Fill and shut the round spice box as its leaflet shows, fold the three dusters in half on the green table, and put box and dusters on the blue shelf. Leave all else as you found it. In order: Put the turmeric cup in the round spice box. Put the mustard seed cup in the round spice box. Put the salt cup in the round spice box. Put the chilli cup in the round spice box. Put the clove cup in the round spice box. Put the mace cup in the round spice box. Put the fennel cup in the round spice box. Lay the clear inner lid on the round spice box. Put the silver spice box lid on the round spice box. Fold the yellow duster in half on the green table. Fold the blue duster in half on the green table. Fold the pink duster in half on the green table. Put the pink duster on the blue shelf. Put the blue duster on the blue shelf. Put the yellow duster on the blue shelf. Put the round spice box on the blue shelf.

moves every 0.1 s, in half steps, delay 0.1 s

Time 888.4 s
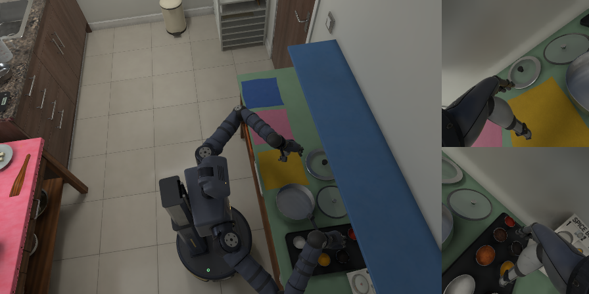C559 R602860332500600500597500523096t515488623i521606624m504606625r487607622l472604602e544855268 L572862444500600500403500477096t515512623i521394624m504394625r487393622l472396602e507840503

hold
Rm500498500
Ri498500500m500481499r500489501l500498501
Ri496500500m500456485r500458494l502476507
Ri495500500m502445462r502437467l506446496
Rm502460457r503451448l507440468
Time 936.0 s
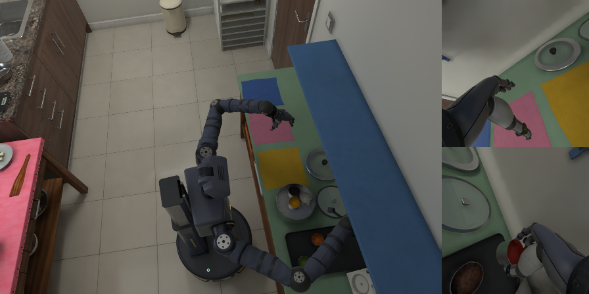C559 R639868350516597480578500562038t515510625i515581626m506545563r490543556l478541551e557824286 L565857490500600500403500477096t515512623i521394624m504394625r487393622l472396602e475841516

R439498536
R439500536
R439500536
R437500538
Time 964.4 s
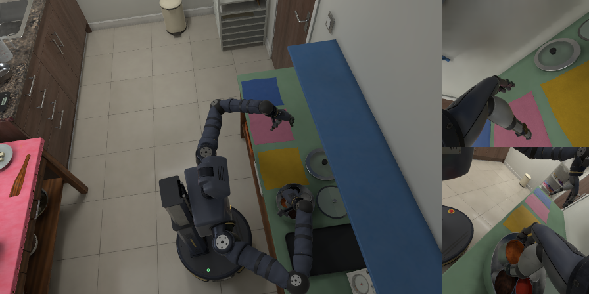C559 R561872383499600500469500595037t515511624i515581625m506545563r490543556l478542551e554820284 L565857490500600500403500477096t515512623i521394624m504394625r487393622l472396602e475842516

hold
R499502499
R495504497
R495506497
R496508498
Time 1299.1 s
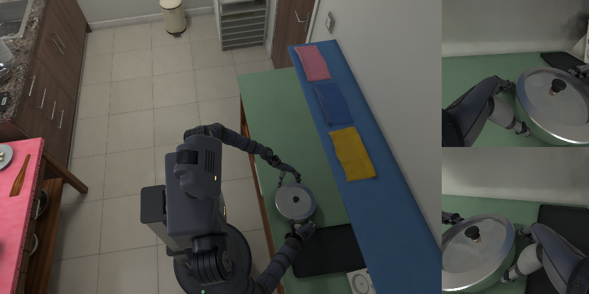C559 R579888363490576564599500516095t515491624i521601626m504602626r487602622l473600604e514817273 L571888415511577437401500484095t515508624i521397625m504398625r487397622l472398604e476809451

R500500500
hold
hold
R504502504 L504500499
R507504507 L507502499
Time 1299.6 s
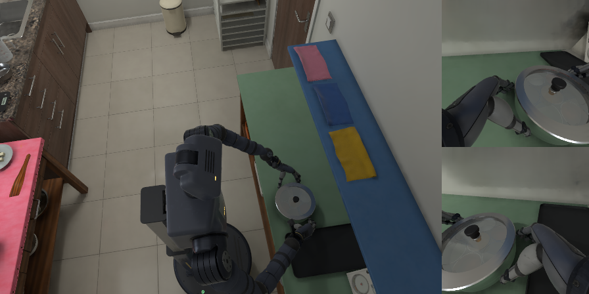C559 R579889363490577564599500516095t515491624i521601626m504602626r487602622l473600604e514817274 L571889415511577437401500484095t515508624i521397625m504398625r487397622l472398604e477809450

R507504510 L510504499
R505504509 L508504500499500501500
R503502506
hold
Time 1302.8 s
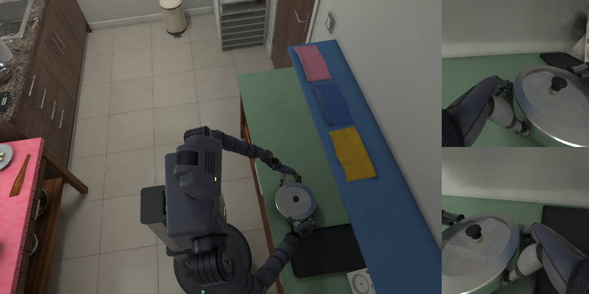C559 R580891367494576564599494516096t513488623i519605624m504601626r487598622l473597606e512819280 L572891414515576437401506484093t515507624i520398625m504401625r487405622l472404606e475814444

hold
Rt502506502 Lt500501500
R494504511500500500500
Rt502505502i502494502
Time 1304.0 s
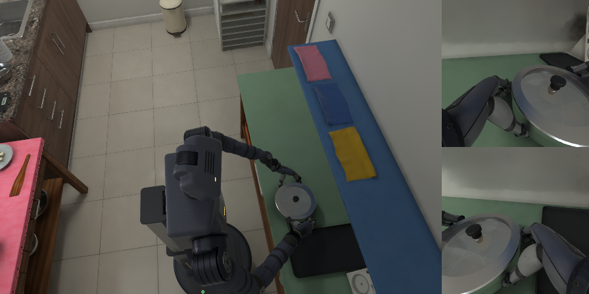C559 R580891368495576565599493515096t511487622i517605624m504601626r487598622l473597606e512819281 L572892413516576437402507483095t512509624i519397625m504401625r487405622l472404607e475814443

R490502525 L501502489
R489502526
L501500489
R491502526i504494502
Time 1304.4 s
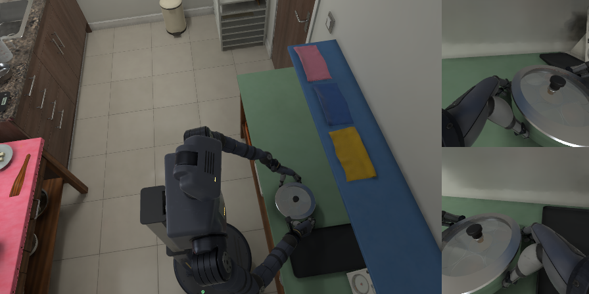C559 R580891368495576565599494515096t509487622i516606624m503601626r487598622l473597606e511819281 L572892413516576438402506483096t512510623i519396624m504401625r487405622l472404607e475814443

L502502487
R490502528
hold
Li502503501
hold
Lt505496502
Li503504502
hold
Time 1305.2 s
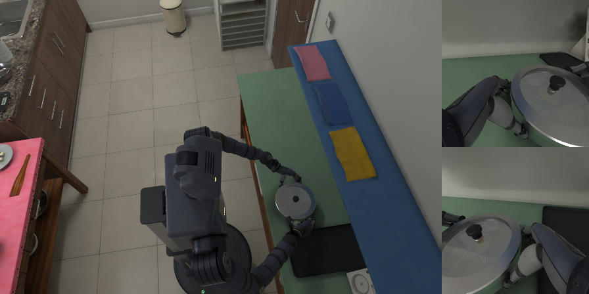C559 R580891368495576565599494515096t509487622i516605624m503601626r487598622l473597606e511819281 L572892412516577438402506483096t511510623i518396624m504401625r487405622l472404607e476814443

Lt505497501
R489500526 L501500489t505496502
R490498525 L501498489
R490496525 L500494492t505496502
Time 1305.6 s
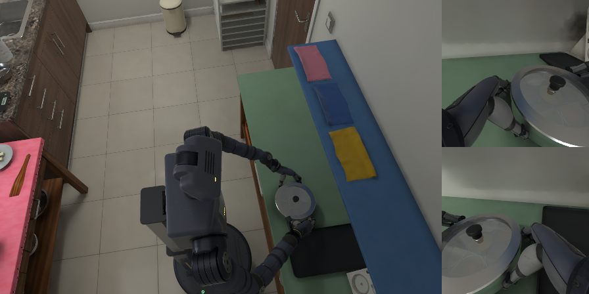C559 R580891368495576565599494515096t509487622i516605624m503601626r487598622l473597606e511819281 L573892412516577438402507483096t511511623i518396625m504401625r487405622l472404607e475814444

R489492523 L499490490t506495502
R490488522 L501486489t507492503i503505502m500501500
R492484518 L502484485t508489503i504506502m500502500
R493482517 L504482483
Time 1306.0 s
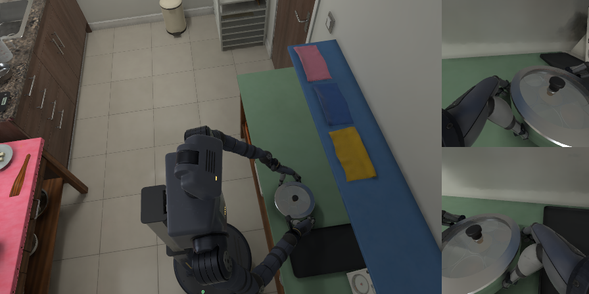C559 R580890369494577564599494516096t509487622i516604624m503601626r487598622l473597606e510820281 L572891414516577438402506483096t509510623i517397625m504401625r487405622l472404607e474813446

R493482517 L505482482t510492503i504506502
R493484517 L505484482t510494503i503505502m500499500
R493486517 L504486483t510495502
Lt509496502i504504501
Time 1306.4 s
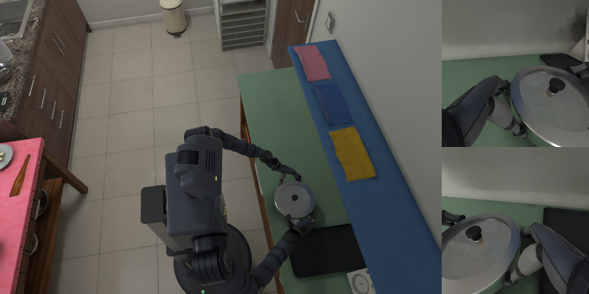C559 R580889369495577564599494515096t508488622i516604624m503601626r487598622l473597606e510820280 L572889413515577438402506483095t508509623i516396624m504402625r487405622l472404607e474811447

L502492482t509496502
Lt508496502m500499500
Li505501501
hold
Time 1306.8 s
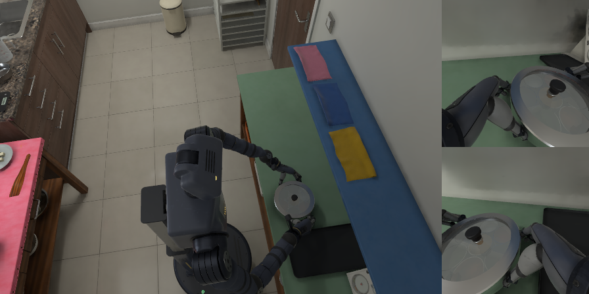C559 R580888369495577564599494515096t508488622i516603625m503601626r487598622l473597606e510820280 L572888413516577438402506483096t508512622i516398625m504402626r487405622l472404607e474811447

hold
Lt508496502
hold
Rt508507503i504497501
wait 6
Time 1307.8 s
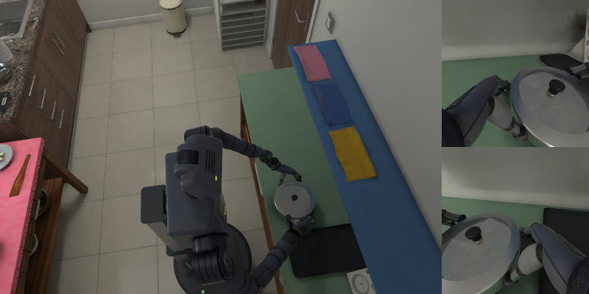C559 R580888369495577564599494516096t509488623i516603625m503601626r487598622l473597606e510820280 L572888413515577438402506483096t507511622i516396624m504401625r487405622l472404607e474811447

Rt509507503
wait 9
L502494485
R495492521 L502494487
R494492524 L502494490
R494494527 L502496493
R491496529 L502498496
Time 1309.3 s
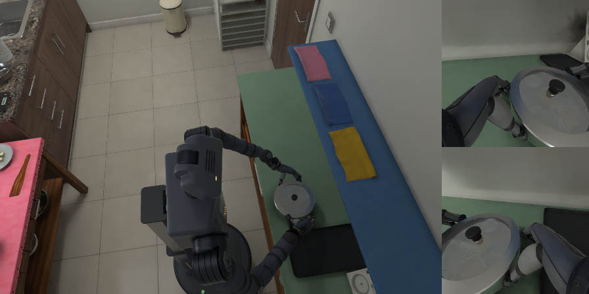C559 R579889370494577564599494516096t509488623i516603625m503601626r487598622l473597606e510820281 L572889414515577438402506483096t507511622i516396625m504401625r487405622l472404607e474812447

R491496532 L500500497
R491498532 L499502499
R491500532 L500502497
R491502529 L500502494
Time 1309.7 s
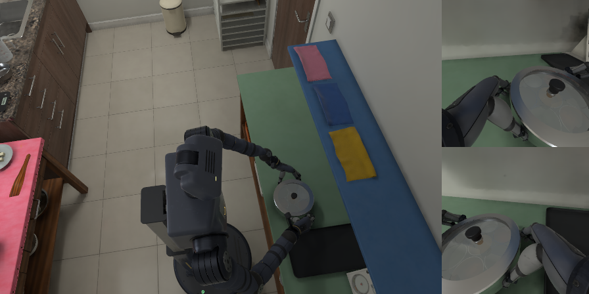C559 R579889372494577564599495516096t509488622i516603625m503601626r487598622l473597606e511820284 L572890417515577437402506483096t509512622i517396625m504401625r487405622l472404607e474812446

R490502528t506508503 L502502493
R490500528 L502502493
L502500490
hold
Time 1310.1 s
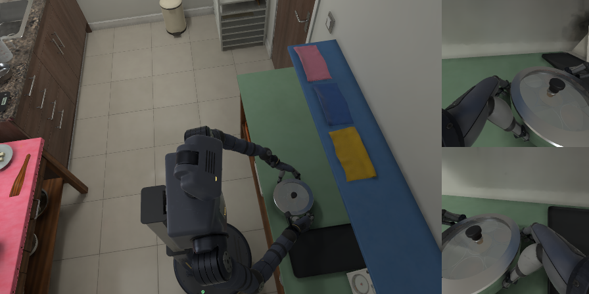C559 R579890374493577564599495516096t509487622i516603624m503601626r487598622l473597606e511820285 L571890418515577437401505484096t511513622i517397625m504401625r487405622l472404607e475812446

hold
hold
R492496515 L502498490
R494494508 L499498496t505492503
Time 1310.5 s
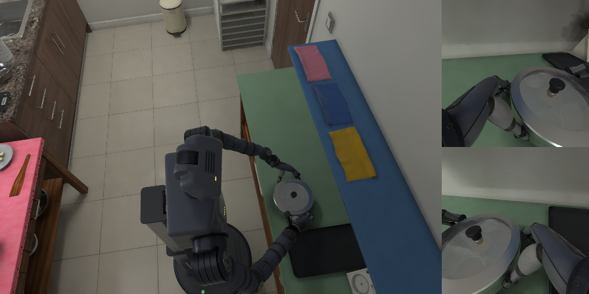C559 R579890374493576564599495516096t509487622i516603625m503601626r487598622l473597606e511820285 L571890418515577437401505484096t511513622i517397625m504401625r487405622l472404607e474812446

R496494504 L499498501t506486504i504505501m500502500
R496494501t504509503 L498498504t505486504
R496494496503502497500 L498498507497498497500m500501500
R498494491507504499500t502508502 L498496510496494498500i501503501
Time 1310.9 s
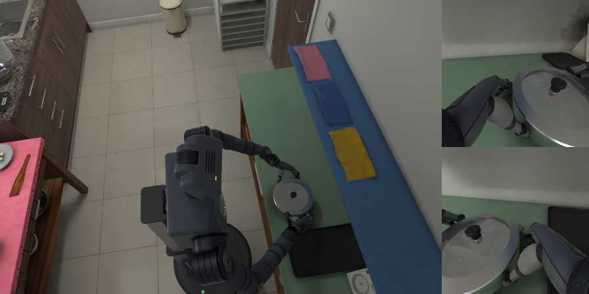C559 R578890373494576565599494516096t511490623i518601625m503601626r487598622l473597606e510820284 L571890420515576436401506484091t513508624i521400625m504403625r487405622l472404607e474813445

R498496491508506500500t502508502i503497501m501498500r500498500l499500500 L497498511492492500500i500503501m500501500r500501500l500501500
R499498490510508502500i502498501m501497500l500499500 L498498513489490499500t501494501i500503501
R498500489511508503500t502505502i501499500r500497500 L495500512489490499500t501495501
R494502487511510503500t503505502m500498500 L492502512490490501500i500502500
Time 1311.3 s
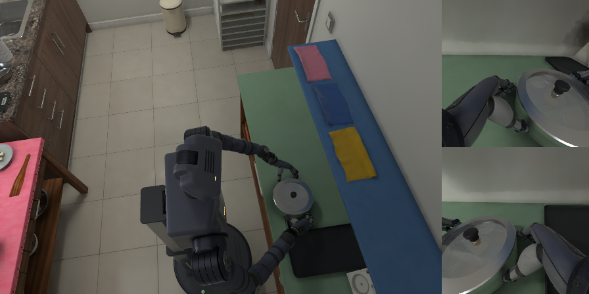C559 R578890371496571570599495510087t512495625i520597627m504599626r487596622l473594607e507821282 L570890422519571432403505477082t515501626i521403626m504403625r487406622l472405607e472814444

R489504491511510503500t503506502i500499500m500498500l499502499 L490504507490490501500t501496500i500502500m500501500r500501500
R488504495511510503500t502505501i500498500 L486502502487490501500t500496500i500502500l500500501
R488504495510510505500t501505501 L484504501487490501500t500506498i500499499m500503500r500503500l500507502
R486504496508508503500t501505501i500498500m500498500r500499500l499503499 L487504501490492501500t500499498i500507499m500511500r500511500l500511503
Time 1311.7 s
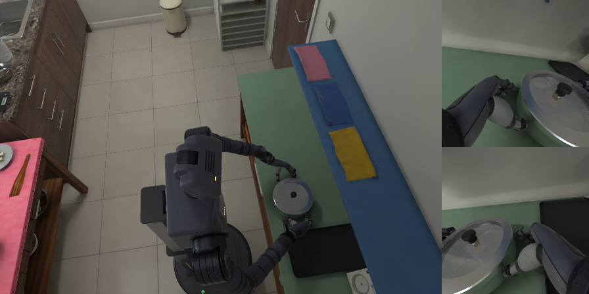C559 R576890369500565576600498502079t514502626i520594627m504597626r487595622l473592608e502823282 L567890423524565428405502470077t515498626i521405626m504405625r487407622l472407607e469815442

Rt501505501i500498500 L492502500496494501500t500495499i500508499m500512500
R497500500503502500500t501505500i500497500m500498500 Lt500491500i500510500m500510500r500505500
R500500500t501506500i500497500m500498500r500499500 L500500500500500500500t500496500i500504500r500502500
Rt501507500i500497500m500498500l500499500 Lt500497500i500504500
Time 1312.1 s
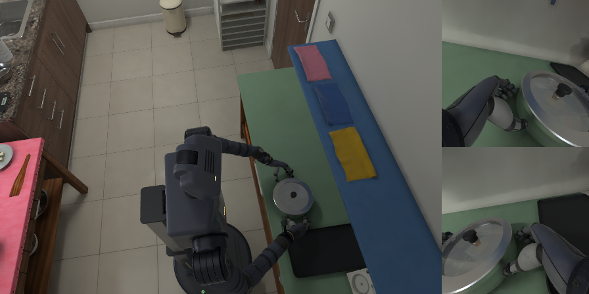C559 R575890369501563577600498500071t514507627i520591627m504595626r487594622l472595607e500823282 L566891423525564427405501468060t515492625i521415626m504417626r487416622l472416610e467816441

Rt501508500i500496500m500497500r500498500l500498501 Lt500497500i500503500
Rt501509500i500496500m500497500r500498500 Lt500497500r500501500
Rt502510499i500496500m500496500r500497500l500498501 Lt500492499i500504499m500503499
Rt502510499i500496500m500496500r500497500 Lt500499500i501500500m500501500
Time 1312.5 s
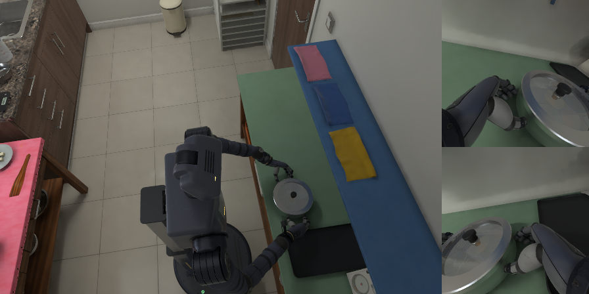C559 R575890369501563577600498500061t513513627i520586627m504591626r487592622l472593608e500823282 L566891423525564427405501468053t515488625i521419625m504419625r487417622l472416610e468816441

Rt502510498i500495499m500496499r500497500l500497501 L501500501i500499500
Rt503512498i500494499m500495499r500496500l500496501 Lm500499500
R504500502499502501500t503515497i500492499m500493499r500494500l500494501 Lt500501500m500499500
R504500502t504521494i500486498m500488499r500494500l500495500
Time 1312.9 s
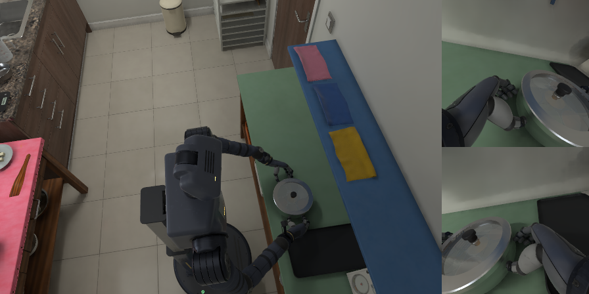C559 R575891368501564577600499500045t513522625i520579626m504584625r487587622l472587609e500823282 L566891423525564427405501468054t515488625i521418625m504419625r487418622l472416610e468816441

R501502501500502503500t503512497i500491499m500492500
R501500501500502503500t503483501i501506500m500501501
R501500504t502474503i501512501 L500500500
Rt503473501i501510500
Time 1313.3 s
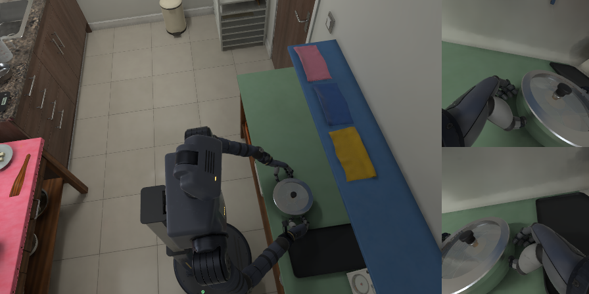C559 R575891368500564577600500499049t514516624i521580626m504580625r487583622l472584609e500823282 L566891423525564427405501468055t515488625i521418625m504418625r487418622l472416610e468816441

Rt503484500i500502500
Rt500498500
Rt499507500
R500500500t499509500
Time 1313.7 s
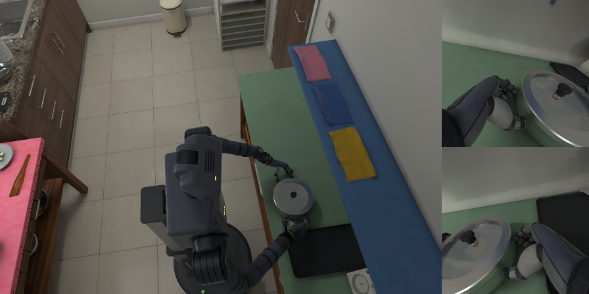C559 R575891369501564577600500499061t516506624i521582626m504581625r487583622l472585609e500823283 L566891423525564427405501468055t515488625i521418625m504418625r487418622l472416610e468816441

hold
hold
Rt500503500
hold
hold
Rt501503501
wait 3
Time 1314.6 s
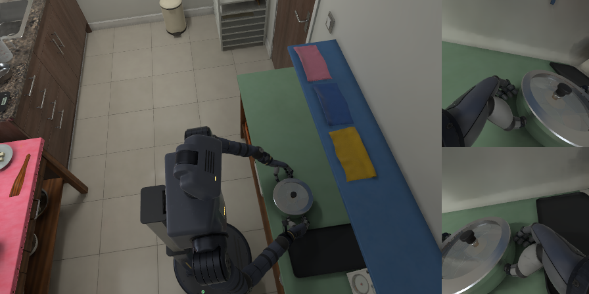C559 R575891368500564577600500499055t514511625i521582626m504581625r487583622l472585609e500823283 L566891423525564427405501468055t515488625i521418625m504418625r487418622l472416610e468816441

R500500503 L500500497
R498500510 L502500493
R498500515t501503499 L502500487
R498500518t503503499 L504500486
R497500521 L502502485
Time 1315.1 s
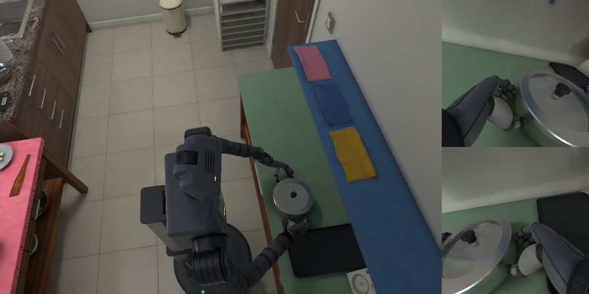C559 R575891369500564577600500499056t512511624i520583626m504581625r487583622l472585609e500824284 L567890421525564428405501468055t512489624i520418625m504418625r487418622l472416610e467816441

R496500522t506503500 L504502483t504499500
R497500524i502498500 L504502480i501501500
R497500527t508504501i502497500 L504502478t506498500i502502500
R497500527t509504501i502496500 Lt507498500
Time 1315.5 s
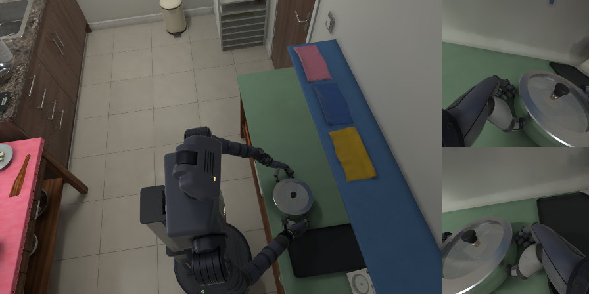C559 R575891370501565576600500499057t510511624i520585625m504581625r487583622l472585609e499824285 L567890421526565428406501467057t511490624i519416625m504418625r487418622l472416610e467816441

R496500528t510505501i503495500 L504504478t508497501
R494500529t511505501 L504504475t509497501i503504501
Rt512506501i503494500 Lt510497501
R495500531t513506500i503493500 Lt511496501
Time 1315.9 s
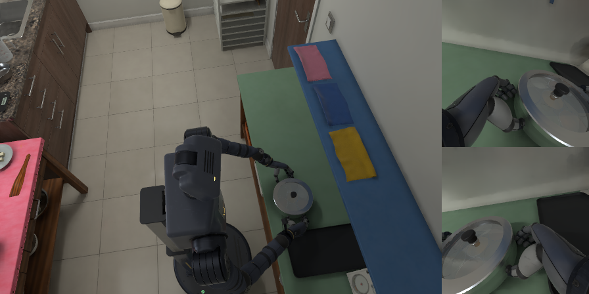C559 R575891370501565576600500499058t510510624i520585625m504581625r487583622l472585609e499824285 L567890421526565429406501467057t511490624i520416626m504418625r487418622l472416610e467816441

Rt514506500i503492500 L506502473t507495501i502503500m500501500r500505500l500505500
Lt505492500i501504500m500502500
Rt515507501i503491501
Rt515508501i503490501
Rt516508500
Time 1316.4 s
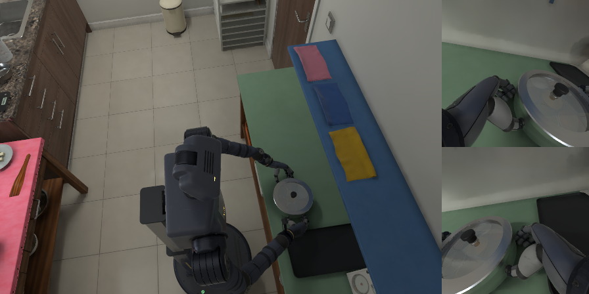C559 R575891369501565576600500498058t512510624i521585626m504581625r487583622l472585609e499824285 L566890421526565429406501467056t509489624i519415625m504420625r488422622l472421610e467816442

Rt516509500i502489500 Lt506493500
R495496534
R495494534t517509499i502488499 L506502476t506494500i502504500
R495490534t517510499 L504500475t506495501
R495488534i501487499 L504496475t506496501i502504500m500499500
R494482532t518510499 L504492475t507498501i503504500
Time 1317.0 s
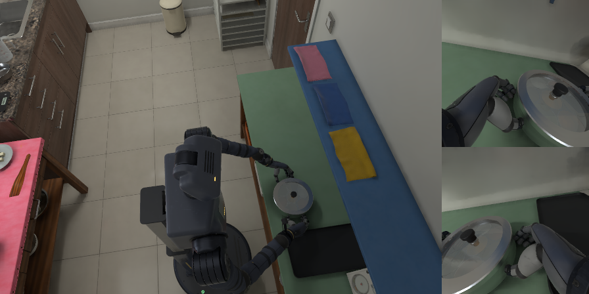C559 R575891370501566575600500498058t513510624i522585626m504581625r487583622l472585609e498824285 L567890421526565429406501467056t508488624i518414625m504420625r488422622l472421610e466815442

R494478529t518510499i501486499 L503488473t508499501
R493478528t518511499i502485499 L502486472i503505501
R494478527 L502486469t510499501
R494480527i502484499 L502486469t510496501i504509501m500501500
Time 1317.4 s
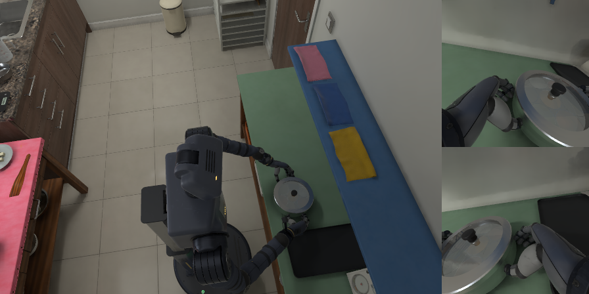C559 R575889371501566575600500499058t515510624i521585625m504581625r487583622l472585609e497824285 L567888421526565429406500466058t505488623i517409625m504419625r488422622l472421610e466814444

R494482527t517512499 L502488469t510494501i504511501
Ri502483498
hold
R493488528t516512498i502483498 L503494468
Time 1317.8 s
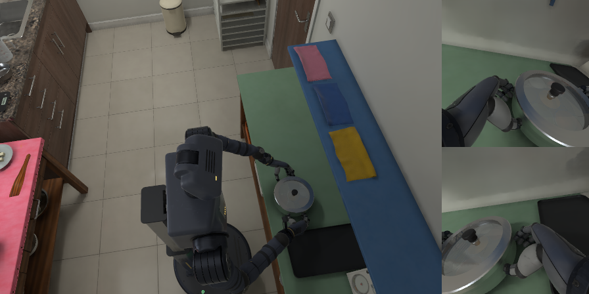C559 R575888371501566575600500499057t516510625i521584625m504581625r487583622l472585609e497824285 L567887421526566429406500466058t504487623i517408625m503418625r488422622l472421610e465814445

Rt515513498i501483498
hold
Rt515514498i502482498
hold
Ri502481498
Rt514515499
L500494467
Ri502480498
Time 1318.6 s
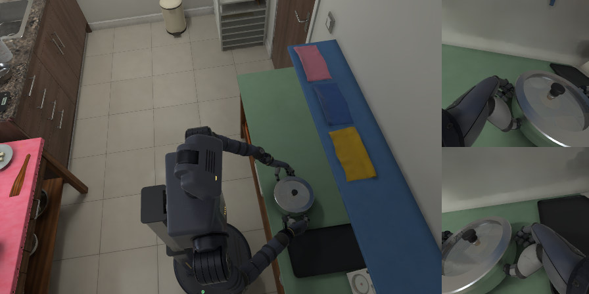C559 R575888371501566575600500498057t516510624i520583625m504581625r487583622l472585609e497825285 L567887421526566429406500466058t504487623i517408625m503418625r488422622l472421610e465814445

Rt514515498
hold
Rt514516498
Ri502480497
Rt513516498
Ri502479497
hold
Rt513517498
hold
Ri502479497
Rt512517497
hold
Ri502478497
Rt512517498
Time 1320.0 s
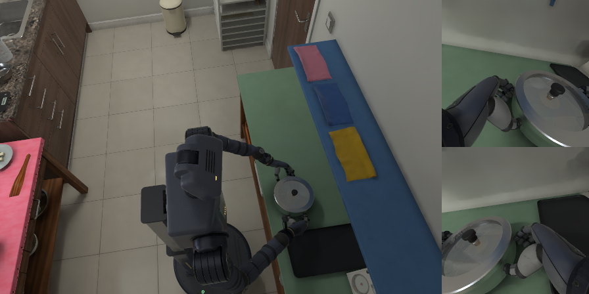C559 R575888371501566575600501498055t516511624i521583625m504581625r487583622l472585609e497825285 L567887421526566429406501466058t503487623i517408625m503418625r488422622l472421610e465814445

R493488531 L503494465
R491488532t511516498 L502494463
Ri503479497
R490488533 L501494462
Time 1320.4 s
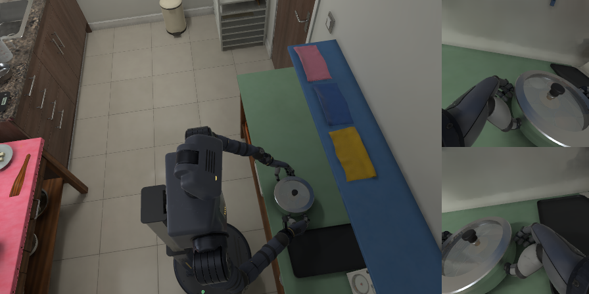C559 R575888371501566575600501498054t516513624i520582625m504581625r487583622l472585609e496825285 L567887421527566430406501465058t503487623i517408625m503418625r488422622l472421610e465814445

R490484533 L501490462
R488480532 L499486460
R487476530t511515499 L499482460
R486474529 L497480457
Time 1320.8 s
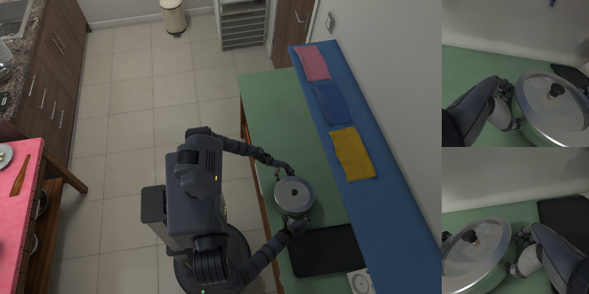C559 R575887371501566575600501497054t516513624i521582625m504581625r487583622l472585609e495825285 L567886421527566430406501465058t503486623i516408625m503418625r488422622l472421610e464813446

R486472529t510515499 L495478456
R484470527 L495476456
R486468526t510514498i502478496 L495476456
R484470527 L495476456
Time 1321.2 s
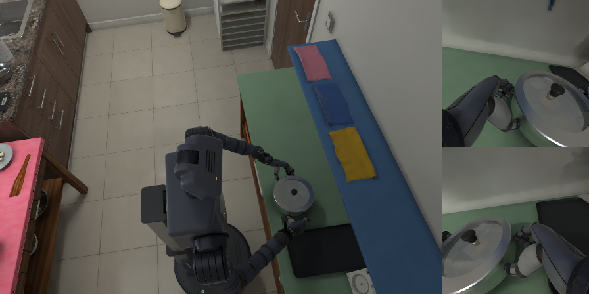C559 R574883370502566575600501497054t515513625i521582625m504581625r487583622l472585609e492825283 L566882420527566430406501465058t502486623i516408625m503418625r488422622l472421610e462811450

R486472529 L494478457
R487476530 L495482459
R487480530 L497486460
R488484532t510514499i503479497
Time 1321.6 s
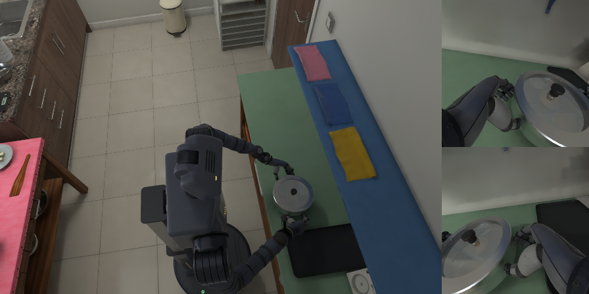C559 R573880369502566575600501497054t515512624i521581625m504581625r487583622l472585609e490826282 L565879419527566430406501465058t502486623i516408625m503418625r488422622l472421610e461808452

L499492460
hold
hold
hold
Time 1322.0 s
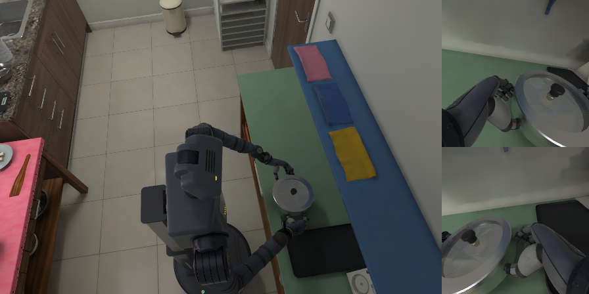C559 R573880369502566575600501497054t515512624i521581625m504581625r487583622l472585609e490826282 L565879419527566430406501465058t502486623i516408625m503418625r488422622l472421610e461808453

R488486532 L499492460
R488482529 L499490460
R488478529t509513499i503480497 L498486459
R489476526 L497480457
R486472523 L497476455
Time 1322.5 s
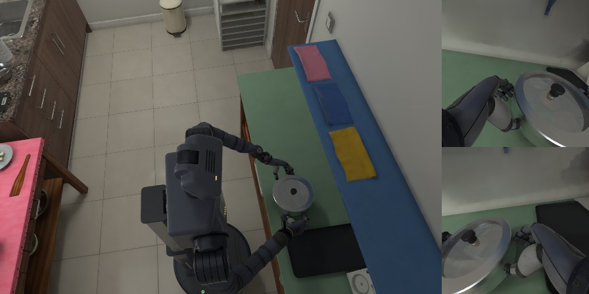C559 R572878369502566575600501497054t515512625i521581625m504581625r487583622l472585609e489826281 L564877419527566430406501465058t502486623i516408625m503418625r488422622l472421610e460806454

R485468522 L496472453
R485462522 L494468452
R483458520 L493462453
R483456518t509512499 L493458450
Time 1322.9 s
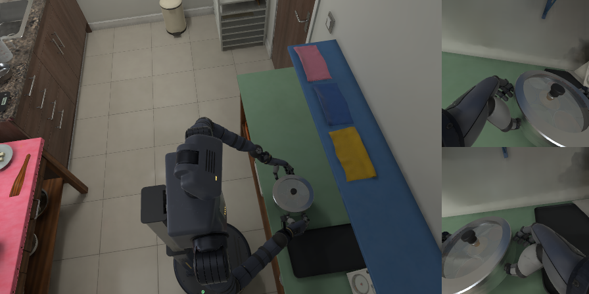C559 R571872366502566575600501497054t514512624i521581625m504581625r487583622l472585609e486826278 L563871416527566430406501465058t502486623i516408625m503418625r488422622l472421610e461801461

R482452513 L492454449
R482448513 L492450446
R481446512 L490448447
R481446512i503480498 L489448446
